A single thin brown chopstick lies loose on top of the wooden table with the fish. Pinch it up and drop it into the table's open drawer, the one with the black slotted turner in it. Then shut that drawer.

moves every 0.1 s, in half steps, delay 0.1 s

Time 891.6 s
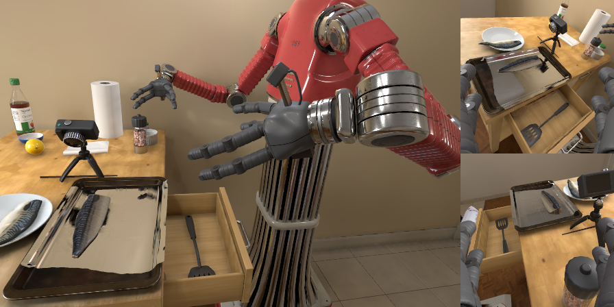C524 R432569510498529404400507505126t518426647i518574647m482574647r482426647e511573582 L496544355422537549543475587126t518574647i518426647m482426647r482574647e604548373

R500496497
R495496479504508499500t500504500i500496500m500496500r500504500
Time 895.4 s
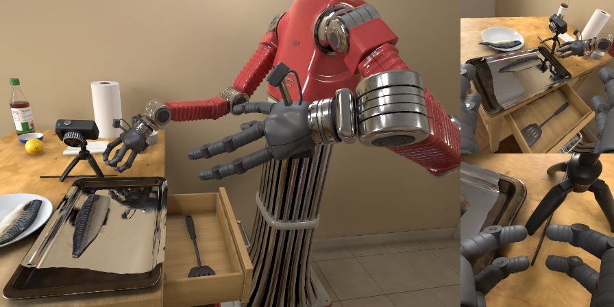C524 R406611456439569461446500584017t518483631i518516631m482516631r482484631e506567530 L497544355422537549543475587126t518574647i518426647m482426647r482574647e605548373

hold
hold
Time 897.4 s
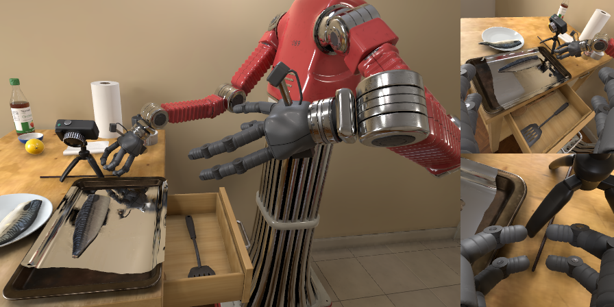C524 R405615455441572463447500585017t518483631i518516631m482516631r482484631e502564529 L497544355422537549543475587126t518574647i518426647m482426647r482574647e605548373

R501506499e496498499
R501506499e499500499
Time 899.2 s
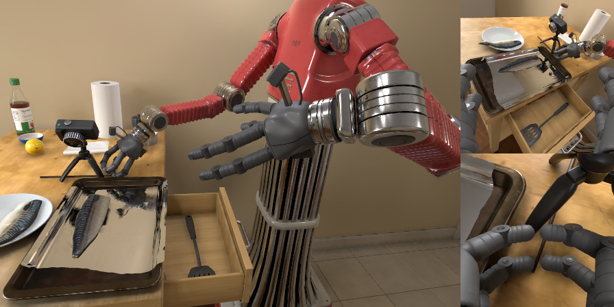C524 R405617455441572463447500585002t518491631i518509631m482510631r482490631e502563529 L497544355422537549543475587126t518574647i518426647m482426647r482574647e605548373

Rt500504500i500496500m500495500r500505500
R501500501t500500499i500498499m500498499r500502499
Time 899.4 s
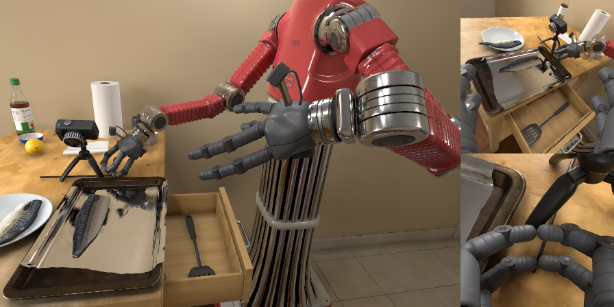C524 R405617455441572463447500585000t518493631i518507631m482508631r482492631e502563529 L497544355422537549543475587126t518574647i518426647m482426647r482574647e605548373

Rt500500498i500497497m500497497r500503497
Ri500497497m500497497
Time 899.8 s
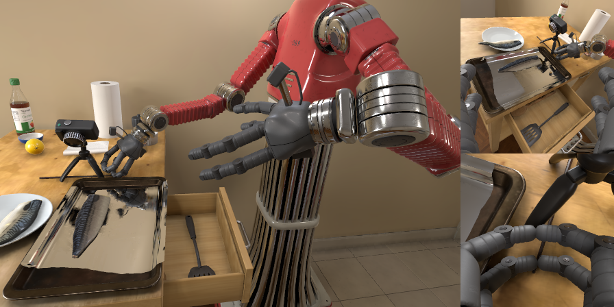C524 R404617455441572463447500585000t518492630i518506630m482508630r482492631e502563529 L497544355422537549543475587126t518574647i518426647m482426647r482574647e605548373

R513496504500498500500 L489506517496500496500t500496500i500504500m500504500r500496500
R524496509 L475518534491500492500t500493500i500507500m500507500r500493500
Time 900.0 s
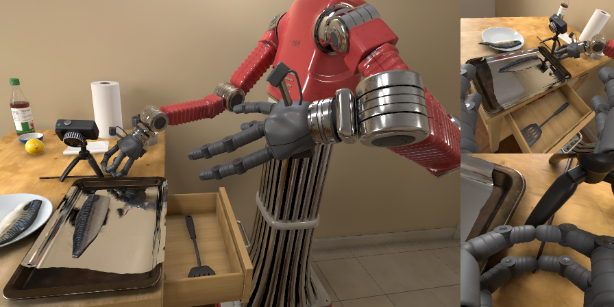C524 R405617455441572463447500585000t518492630i518506630m482508630r482492631e502564529 L496544355422538549543475587126t518574647i518426647m482426647r482574647e605548373

R539496518499500499500 L461526554488500489500t500490500i500510500m500510500r500490500
R549494525500504500500 L455534565486498486500t500490500i500510500m500510500r500490500
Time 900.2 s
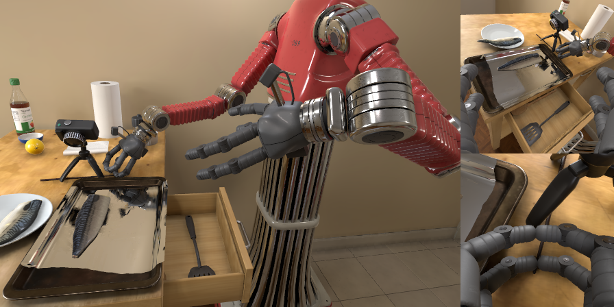C524 R409617456442572463447500585000t518492630i518506630m482507630r482492631e506567532 L492548361424544547542478588118t518567647i518433647m482433647r482567647e604547373

R556494529500508500500 L450536572484498485500t500491500i500511500m500511500r500489500
R559496529500508500500 L450536572483500483500t500493500i500511500m500511500r500489500
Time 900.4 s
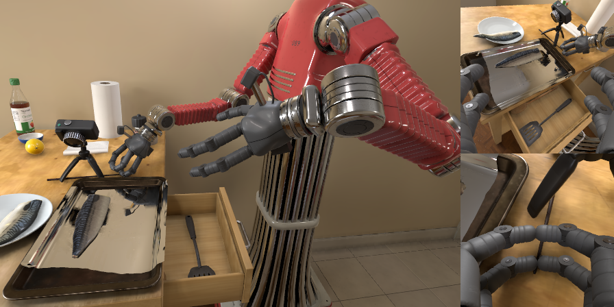C524 R413617459441572464448500585000t518492630i518506630m482507630r482492631e511572535 L488551367425549545540480589108t518562647i518438647m482438647r482562647e603545371

R558498526500506500500 L449536570484500482500t500495500i500511500m500511500r500489500
R560498524500506500500e551532527 L448538569486498483500t500495500i500511500m500511500r500489500
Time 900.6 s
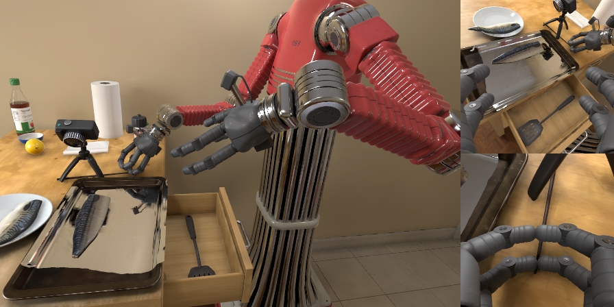C524 R419617462440572465450500587000t518492630i518506630m482507630r482492630e517576537 L483555374429556542539483590097t518558647i518444647m482444647r482556647e601542368

R563498521500506500500e553530529 L446538573484498485500t500494500i500511498m500511498r500489498
R563498521 L450536572484500485500t500493500i500511494m500511494r500489494
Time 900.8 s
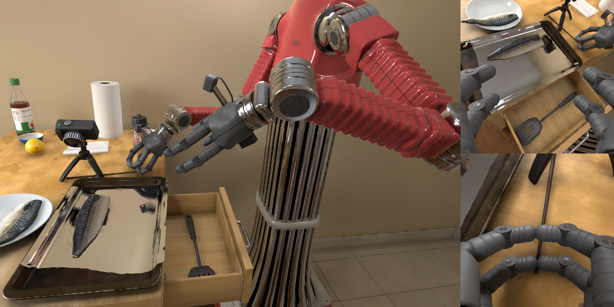C524 R427616465439572467453500588000t518492630i518506630m482507630r482492630e523579540 L476561383433564537538486592085t518554647i518452647m482452647r482548647e596538364

R560498519500504500500 L453534566484500485500t500492500i500511490m500511490r500489490
R553498515500504500500 L459532557486498486500t500491499i500511487m500511487r500489487e430486483
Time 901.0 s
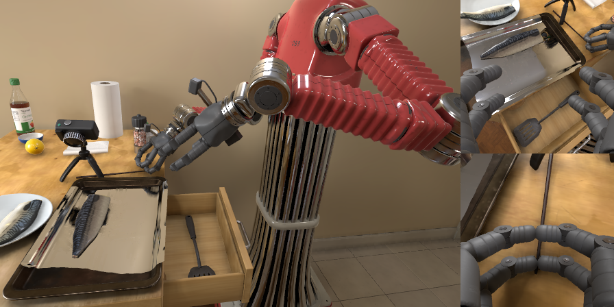C524 R432617467439572467453500588000t518492630i518506630m482507630r482492630e529582543 L472564389436569535537488592076t518550647i518458643m482458643r482542643e589532360

R554500513 L459530555487498488500t500491495i500511489m500511489r500489489e424544513
R558500514500502500500 L453534563486500486500t500491491i500511493m500511493r500490493e410574530
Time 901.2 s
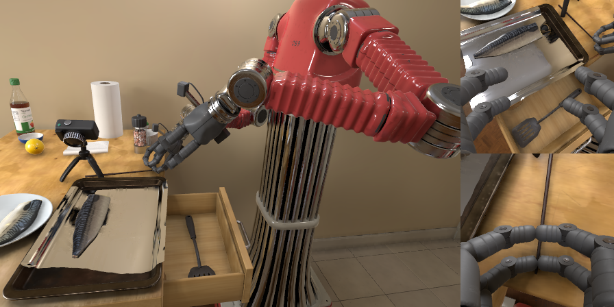C524 R439617468438572468455501589000t518492630i518506630m482507630r482492630e533583544 L467569396440574530536492593060t518543646i518467634m482467634r482533634e581536361

R557498516500504500500 L449536570486500483500t500491488i500510497m500510497r500490497e399562533
R547498515 L449534570484500485500t500491488i500506499m500506499r500494499e397544535
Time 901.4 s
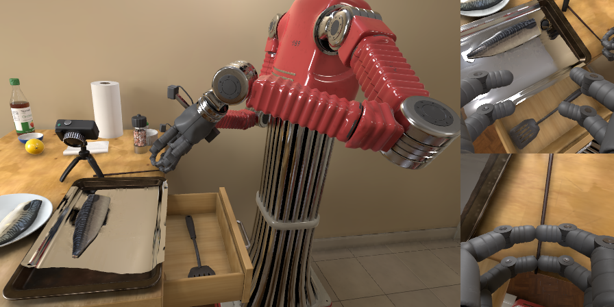C524 R444617470438572469455501589000t518492630i518506630m482507630r482492630e539585546 L463572401443578527536494593051t518539641i518472631m482472631r482529631e571543364

R533498509 L455530562486498486500t500490492i500505500m500505500r500495500
R516500504 L466524547488498489500t500492496i500505500m500505500r500495500
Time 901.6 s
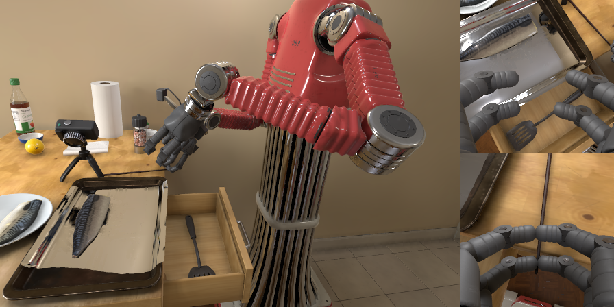C524 R449617471438572469456501590000t518492630i518506630m482507630r482492630e542585547 L456577409449583521535498594039t518531632i518476631m482476631r482524631e561547368

L478514532493500493500t500493499i500505500m500505500r500495500
R501498499 L492506514t500494500
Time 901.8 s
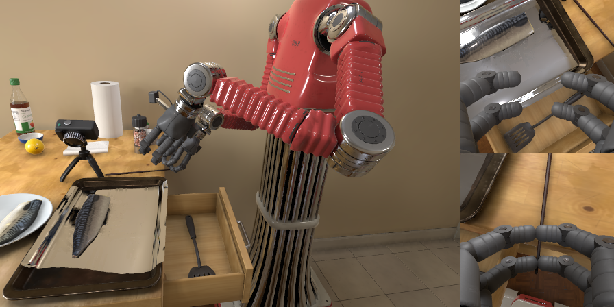C524 R449617471438572469456501590000t518492630i518506630m482507630r482492630e543585548 L454579413451585518535500594031t518527631i518479631m482479631r482521631e555549371

L500500503499500499500t500494500
Lt500495500
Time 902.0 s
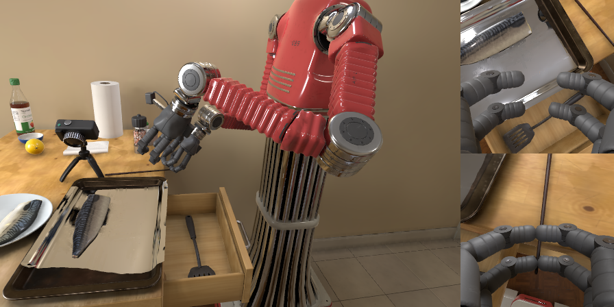C524 R449617471438572469456501590000t518492630i518506630m482507630r482492630e543585547 L453579414452586518535500594027t518524631i518481631m482481631r482520631e555549371

Lt500500499i500501500m500501500r500499500
Lt500498499i500505498m500505498r500495498
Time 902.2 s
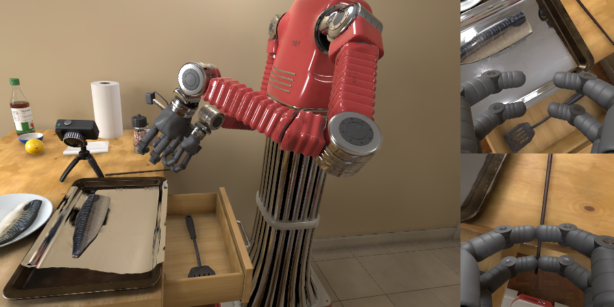C524 R449617471438572469456501590000t518492630i518506630m482507630r482492630e543585547 L453579413452586518535500594024t518521631i518481631m482481631r482519631e554549371

Rt500498503i500502503m500500502r500500502 L495504509500498500500t500498500i500499500m500499500r500499500
Rt500479515i500523516m500521515r500479515 L484514526501492499500i500499500m500499500r500501500
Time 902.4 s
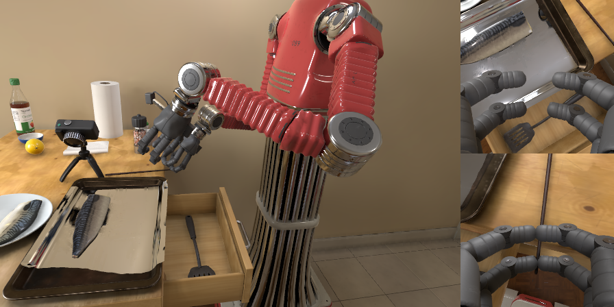C524 R449617471438572469456500590000t518492630i518506630m482507631r482492631e543585547 L453580414452586517534500594021t518520630i518483630m482483630r482517630e554550372

R501496501t500448519i500554519m500553519r500448519 L471526547500484497500
Rt500441513i500564513m500563513r500437513 L460534564500478497500
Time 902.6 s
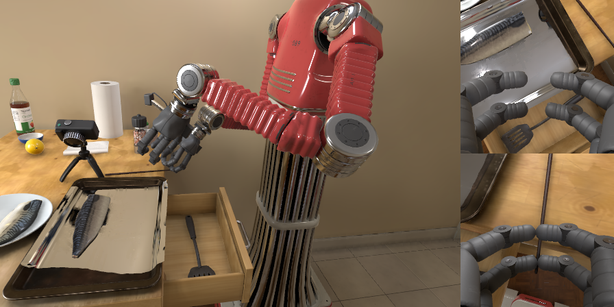C524 R449617471438572469456500590036t518473645i518525645m482525644r482475645e543585547 L450583418452586515529500596021t518519631i518481630m482481630r482518630e550553376

R510488504t500455502i500548502r500452502 L453540574500476497500
R514470514t500477497i500525496m500547494 L449544579500474497500e437544583
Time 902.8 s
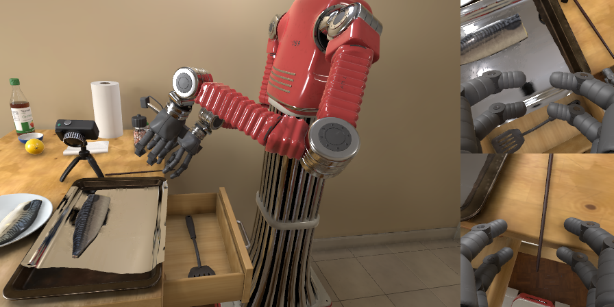C524 R451617471439573469456501590103t518440649i518559650m482541651r482441650e544585547 L447586424452587512523499597021t518519631i518481630m482481630r482519630e544557383

R519458529500500503500t500492498m500540488r500492497 L444542579499474496500e437538589
R534458552501504501500m500519493r500497499 L448538580500474494500e437528589
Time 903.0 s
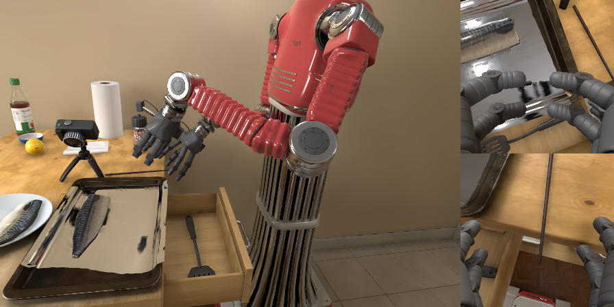C524 R453612474438572470457501590126t518426647i518573647m482577646r482428647e546586549 L439592434453588506512499599021t518519631i518481630m482481630r482519630e537561392

R537464574501508499500m500499500 L452534582500474494500e434512580
R523478594501510499500m500491504 L452534582500474497500e428490564
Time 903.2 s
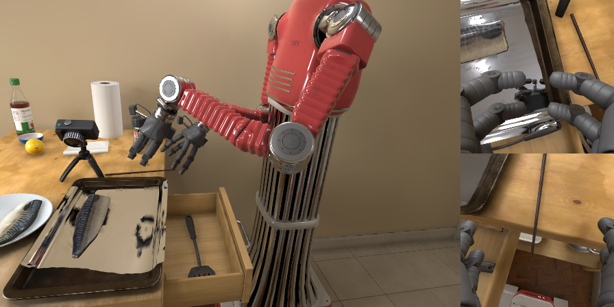C524 R457609479437572471459500591126t518426647i518574647m482584642r482426647e551586554 L435595440454589503504499600021t518519631i518481630m482481630r482519630e530563401

R508490605501512499500m500491504 L448536580500474497500e425470552
R502494607501514499500m500495502 L446540576500474497500e423460551
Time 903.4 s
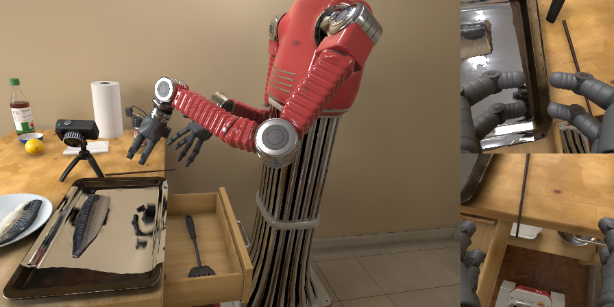C524 R458607489437573474462500592126t518426647i518574647m482577645r482426647e554587560 L430599448455589498495499600021t518519631i518481630m482481630r482519630e522560406

R505494593503512497500 L455540567500478497500e432458551
R506496572501510499500 L466540550500482497500e446464545
